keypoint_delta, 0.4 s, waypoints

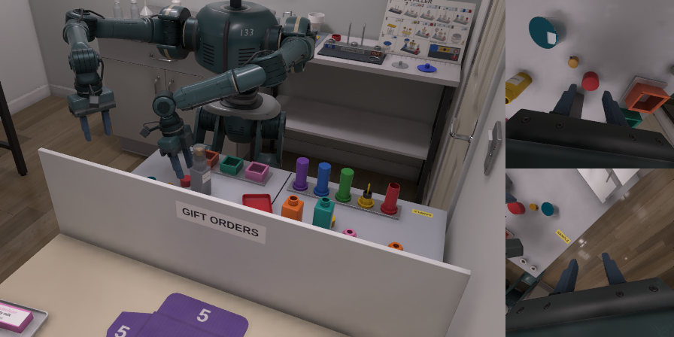R -414 624 1092, 0 100 0, -79 0 -61, 45. L -179 742 1097, 22 97 -9, 39 0 92, 48. Base. Camera 795, 1 56 83, 100 -3 0

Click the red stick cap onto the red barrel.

L498537500502499499502498499
